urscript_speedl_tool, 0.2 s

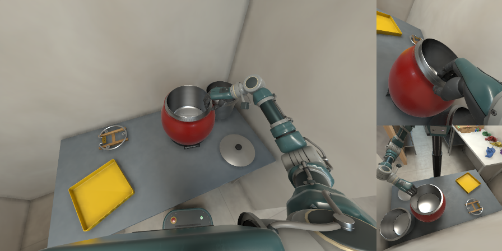R 111 530 463, -24 97 7, -93 -25 25, 10, tips 15 37 124, 21 62 126, 4 62 125, -12 64 121, -27 70 109. Base. Head -4 56. Camera 817, 0 83 56, 100 0 0

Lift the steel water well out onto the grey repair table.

speedl(in_tool([-0.005, 0.007, -0.023, 0.00, 0.00, 0.00]), a=5)
rq_move(255)
set_thumb([0.000, 0.000, 0.000])
set_index([-0.003, -0.005, -0.001])
set_middle([0.000, 0.000, 0.000])
set_ring([0.000, 0.000, 0.000])
set_little([0.003, -0.006, 0.000])
set_base([0.000, 0.000, 0.00])
set_head([0.00, 0.00])
